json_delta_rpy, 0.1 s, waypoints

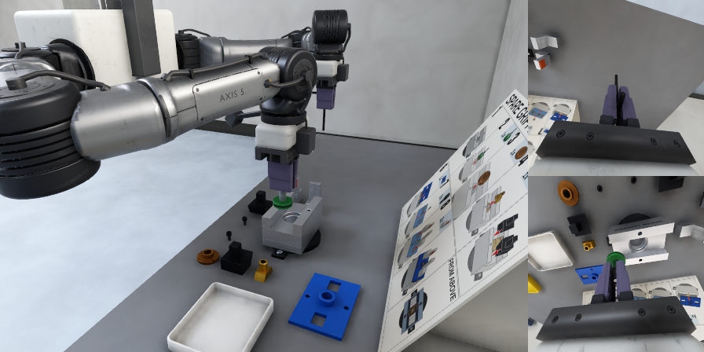R 501 -165 137, 0 -1 -100, 4 100 -1, 7. L 470 200 186, 0 0 -100, 0 100 0, 5. Base. Camera 701 -684 390, -38 83 -40, 91 41 -2

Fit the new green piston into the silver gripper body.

{"right": {"position": {"x": 1.1, "y": 48.3, "z": -30.1}, "rotation": {"roll": 0.2, "pitch": 0.0, "yaw": -0.1}, "grip": 0.00}, "left": {"position": {"x": 0.2, "y": -0.3, "z": 0.0}, "rotation": {"roll": 0.0, "pitch": 0.1, "yaw": 0.3}, "grip": 0.00}, "base": {"forward": -0.4, "left": 0.1, "turn_left": 0.0}}
